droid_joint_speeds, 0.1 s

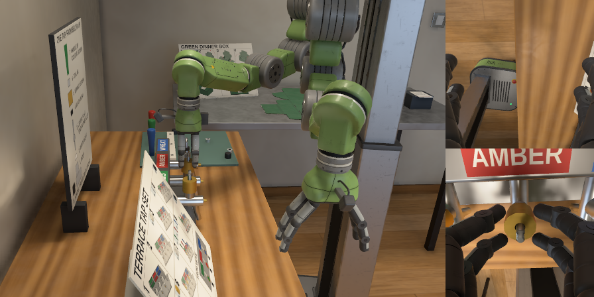R joints -49 15 54 37 131 133 -99, 417 196 149, 0 0 -100, 16 -99 0, 29, tips 18 -22 147, 18 22 147, -18 22 147, -18 -22 147. L joints 85 -21 84 52 115 154 -143, 115 596 188, 0 0 -100, 99 13 0, 126, tips 18 74 147, 18 -74 147, -18 -74 147, -18 74 147. Torso joints 760. Base. Camera 278 1280 648, 4 -92 -39, -100 -6 4

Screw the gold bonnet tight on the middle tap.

[-0.01, -0.07, 0.28, -0.31, 0.12, -0.18, -1.82, 0.77, 0.000, 0.000, 0.000, 0.000, 0.000, 0.000, 0.000, 0.000, 0.000, 0.000, 0.000, 0.000, 0.00, 0.00, 0.00, 0.00, 0.00, 0.00, 0.00, 0.00, 0.000, 0.000, 0.000, 0.000, 0.000, 0.000, 0.000, 0.000, 0.000, 0.000, 0.000, 0.000, 0.000, 0.000, 0.000, 0.00]
